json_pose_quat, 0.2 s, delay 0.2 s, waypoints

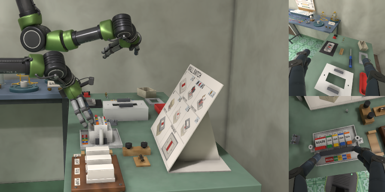R 439 82 92, 42 18 -89, 28 -96 -6, 86, tips 0 -49 146, 12 49 147, -12 60 146. L 463 440 282, -51 66 -55, 80 60 0, 126, tips 0 75 145, 12 -74 147, -12 -74 146. Base. Camera 887 -1170 468, -19 96 -22, 98 20 2
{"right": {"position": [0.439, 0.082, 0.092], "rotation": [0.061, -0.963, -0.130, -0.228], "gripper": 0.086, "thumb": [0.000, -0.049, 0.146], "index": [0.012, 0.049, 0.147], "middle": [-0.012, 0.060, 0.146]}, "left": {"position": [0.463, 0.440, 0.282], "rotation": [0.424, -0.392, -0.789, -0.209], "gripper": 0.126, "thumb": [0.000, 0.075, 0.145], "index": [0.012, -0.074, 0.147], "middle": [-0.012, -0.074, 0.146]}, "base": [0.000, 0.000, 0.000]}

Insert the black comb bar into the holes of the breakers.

{"right": {"position": [0.436, 0.081, 0.075], "rotation": [0.062, -0.963, -0.131, -0.227], "gripper": 0.072, "thumb": [0.000, -0.032, 0.145], "index": [0.012, 0.023, 0.145]}, "left": {"position": [0.463, 0.439, 0.282], "rotation": [0.422, -0.399, -0.786, -0.213], "thumb": [0.000, 0.074, 0.146], "index": [0.012, -0.074, 0.146], "middle": [-0.012, -0.073, 0.147]}, "base": [0.000, -0.001, 0.000]}
